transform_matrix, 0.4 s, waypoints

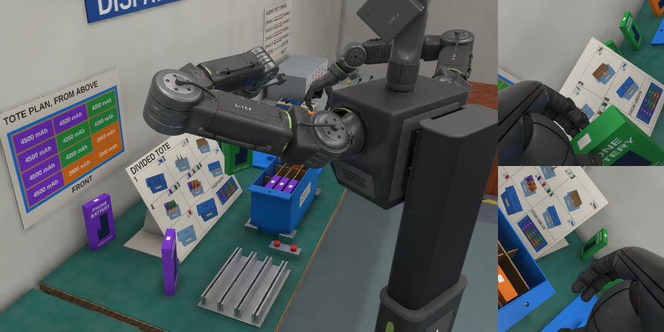R 483 -199 303, 0 0 -100, 65 76 0, 36, tips 12 15 105, 20 64 105, 5 64 106, -8 34 55, -18 32 50. L 391 192 370, 0 0 -100, -100 -4 0, 16, tips 13 -23 105, 20 -52 105, 6 -52 105, -8 -33 51, -17 -32 46. Base. Camera -526 841 839, 71 -53 -47, -59 -80 2
right matrix: -0.759 0.651 0.002 0.483 0.651 0.759 0.002 -0.199 0.000 0.003 -1.000 0.303; gripper: 0.036; thumb: 0.012 0.015 0.105; index: 0.020 0.064 0.105; middle: 0.005 0.064 0.106; ring: -0.008 0.034 0.055; little: -0.018 0.032 0.050
left matrix: 0.036 -0.999 -0.005 0.391 -0.999 -0.036 0.004 0.192 -0.004 0.005 -1.000 0.370; gripper: 0.016; thumb: 0.013 -0.023 0.105; index: 0.020 -0.052 0.105; middle: 0.006 -0.052 0.105; ring: -0.008 -0.033 0.051; little: -0.017 -0.032 0.046
base: 0.000 0.000 0.000

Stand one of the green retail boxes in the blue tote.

right matrix: -0.759 0.651 0.003 0.483 0.651 0.759 0.003 -0.200 0.000 0.004 -1.000 0.303; thumb: 0.013 0.015 0.105
left matrix: 0.431 -0.902 0.003 0.422 -0.902 -0.431 0.000 0.020 0.001 -0.003 -1.000 0.324; gripper: 0.002; thumb: 0.014 -0.043 0.098; index: 0.018 -0.043 0.102; middle: 0.005 -0.041 0.101; ring: -0.008 -0.033 0.052; little: -0.017 -0.033 0.046
